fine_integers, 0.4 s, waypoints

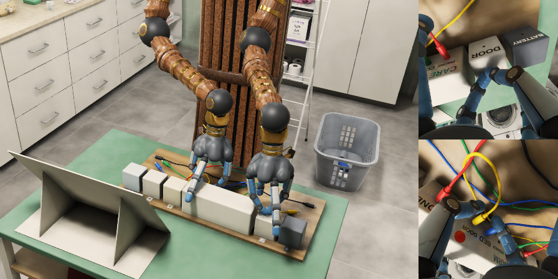R 597 66 908, 20 -3 -98, 15 99 0, 22, tips 0 -21 179, 145 0 158, -1 20 179, -143 0 159. L 706 277 955, 20 8 -98, -36 93 1, 0, tips 0 6 178, 116 0 177, -1 -6 178, -116 0 177. Camera 1743 361 1854, -81 -21 -55, -28 96 5
59728,6599,90842,2285,29341,-206,2167,0,-2080,17925,14504,5,15812,-102,2047,17889,-14332,-1,15938,70630,27712,95480,-5280,28766,661,0,0,602,17784,11554,-7,17681,-85,-621,17791,-11623,36,17697

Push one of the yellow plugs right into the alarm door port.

59831,6498,90908,2424,29363,-188,1868,0,-1691,17924,14740,5,15629,-13,1836,17891,-14726,-1,15615,70591,27708,94501,-5277,28809,625,0,0,-2171,15668,11649,-7,17680,-49,3316,14365,-11582,36,17716
